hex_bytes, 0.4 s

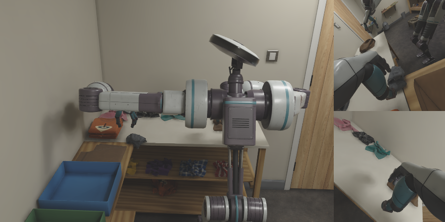R 312 840 1804, 0 100 0, -15 0 99, 70, tips 21 13 153, 30 103 154, 6 104 154. L -266 889 1790, 0 100 -1, -100 0 -4, 60, tips 22 -18 153, 30 -98 155, 6 -98 154. Base. Camera 1815, 0 41 91, 100 0 0

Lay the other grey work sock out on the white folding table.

8008008008008008006838008008008008008008008008008077DB80B7FE7FD8207548008268018007C98008007CB800800800800
